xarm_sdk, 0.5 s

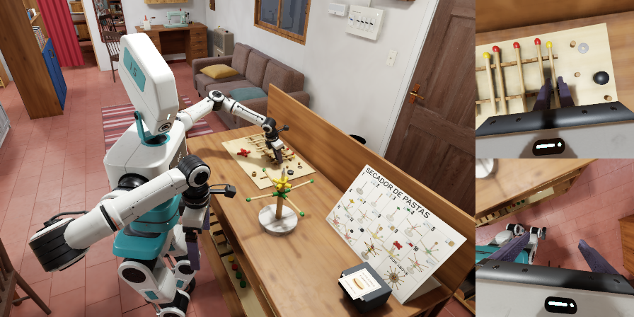R 294 -327 290, 0 0 -100, 0 -100 0, 128. L 549 513 27, 29 19 -94, 52 -85 -1, 18. Base. Camera 449 -853 949, -8 82 -56, 99 11 1
right.set_servo_cartesian([294.5, -326.8, 290.4, -180.0, 0.0, 0.0])
right.set_gripper_position(850)
left.set_servo_cartesian([549.1, 513.5, 27.3, -179.5, -20.3, 31.3])
left.set_gripper_position(121)
base.move(0.0, 0.0, 0.0)

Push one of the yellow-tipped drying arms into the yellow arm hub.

right.set_servo_cartesian([294.5, -326.8, 290.3, -180.0, 0.0, 0.0])
left.set_servo_cartesian([548.5, 513.3, 27.2, -179.5, -20.3, 31.4])
left.set_gripper_position(2)
